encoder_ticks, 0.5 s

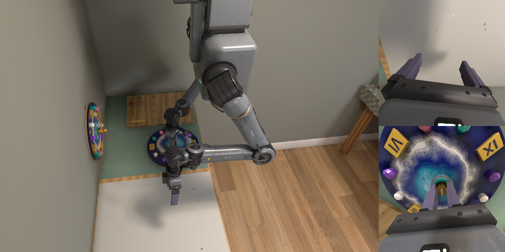R joints -16 17 -50 109 13 -85 73, 198 -51 44, -1 0 -100, 54 84 0, 25. L joints -37 10 6 135 11 -94 -6, 245 348 171, 9 18 -98, -7 98 18, 94. Torso joints 774. Base. Camera 296 986 1233, -13 -69 -71, -99 15 3
1871,2246,1475,3283,2191,1076,2874,25,1631,2161,2114,3581,2176,983,1984,94,774,0,0,2048

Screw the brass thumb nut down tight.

1881,2222,1420,3265,2491,1084,3357,0,1632,2161,2114,3581,2176,983,1983,94,774,0,0,2048
